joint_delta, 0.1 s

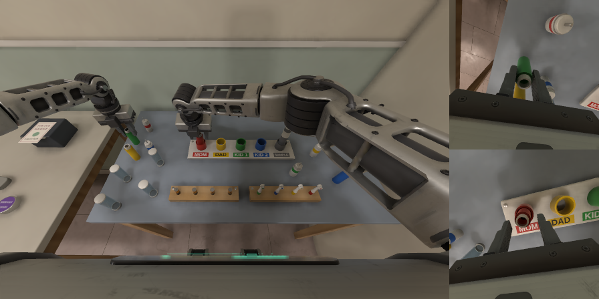R joints 77 -9 -100 59 -110 73 -107, 495 100 92, 23 0 -97, -1 -100 0, 47. L joints 75 51 -92 65 -94 73 -156, 520 386 82, 1 0 -100, 15 -99 0, 27. Torso joints 454. Base. Head 0 54. Camera 113 0 537, 58 0 -81, 0 -100 0

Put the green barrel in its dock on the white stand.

R512538499598500523555500 L517477502528492522545492 B500500500
